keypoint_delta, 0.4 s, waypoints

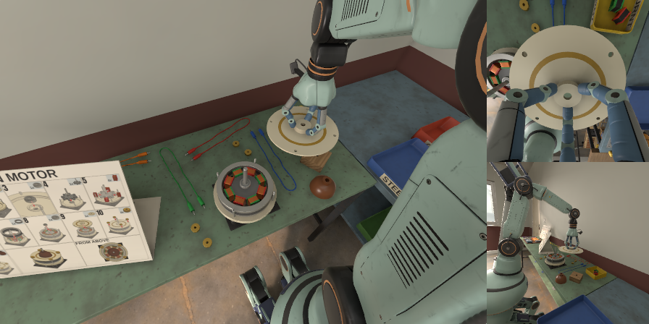R 164 402 409, 0 100 0, 100 0 -9, 37, tips 0 -27 146, 23 13 145, -23 13 146. Base. Head -25 55. Camera 623, 0 82 57, 100 0 0

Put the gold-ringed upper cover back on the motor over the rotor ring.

R367502406513499500484500501t500510496i487492494m514492494 B500500500 E499500
